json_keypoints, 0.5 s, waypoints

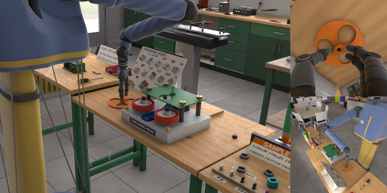R 498 89 817, 0 0 -100, 66 75 0, 44, tips 0 -34 177, 15 33 178, -15 32 178. Base. Camera -515 -1518 1548, 55 75 -36, 81 -58 3
{"arm": {"points": [498.4, 89.3, 937.5, 477.4, 64.9, 817.6, 519.3, 112.9, 817.4], "thumb": [0.0, -33.7, 176.6], "index": [15.2, 32.5, 178.0], "middle": [-15.2, 32.5, 178.2]}, "base": [0.0, 0.0, 0.000]}

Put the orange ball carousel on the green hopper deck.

{"arm": {"points": [497.6, 87.3, 914.8, 478.7, 65.7, 794.6, 517.1, 109.8, 794.9], "thumb": [0.0, -31.9, 176.8], "index": [15.2, 29.7, 178.0], "middle": [-15.2, 29.7, 178.0]}, "base": [-0.1, 0.0, 0.000]}
